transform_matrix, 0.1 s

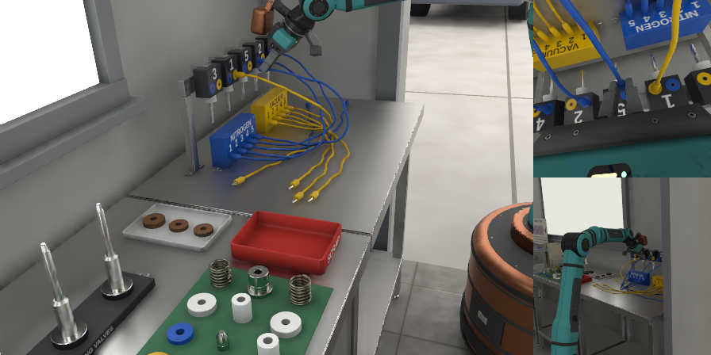R 817 414 1016, 63 10 -77, -15 99 0, 13. Camera 90 1572 1349, 49 -76 -44, -85 -52 -6
matrix: -0.760 -0.154 0.631 0.817 -0.118 0.988 0.099 0.414 -0.639 0.001 -0.769 1.016; gripper: 0.013

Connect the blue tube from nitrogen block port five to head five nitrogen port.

matrix: -0.755 -0.162 0.636 0.831 -0.124 0.987 0.103 0.416 -0.644 -0.001 -0.765 1.014; gripper: 0.000
